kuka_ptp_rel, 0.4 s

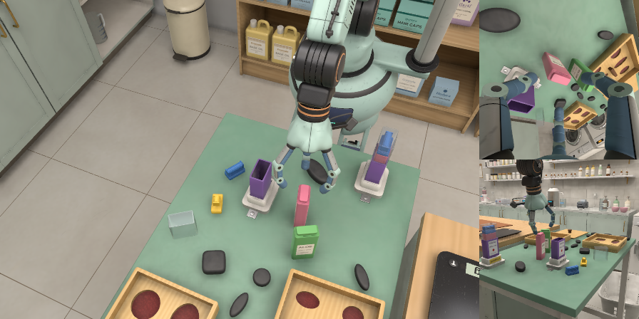R joints -3 4 122 7 27 -16, 433 36 976, 30 8 -95, 93 21 31, 78, tips 0 -47 147, 41 24 147, -41 23 146. Torso joints 234. Camera 908 127 1678, -53 -27 -80, -40 92 -4

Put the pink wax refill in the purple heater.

PTP_REL {A1 -0.77, A2 0.42, A3 -0.21, A4 -1.40, A5 -0.06, A6 1.79}
GRIP(78.4)
